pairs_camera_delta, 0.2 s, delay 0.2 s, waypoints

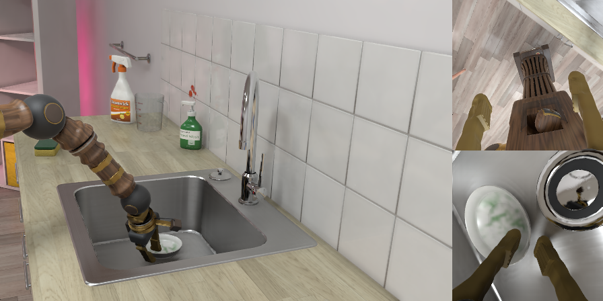R -195 269 1352, 9 73 68, -34 66 -67, 20. L -644 -300 1157, -5 95 30, 95 14 -29, 100. Camera 1439, 4 -95 -30

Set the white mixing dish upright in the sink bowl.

R: position x=-1 y=-20 z=-12 rotation rx=+0.1 ry=-0.1 rz=+0.0 grip=+8 | L: position x=+0 y=+0 z=+0 rotation rx=+0.1 ry=+0.0 rz=-0.1
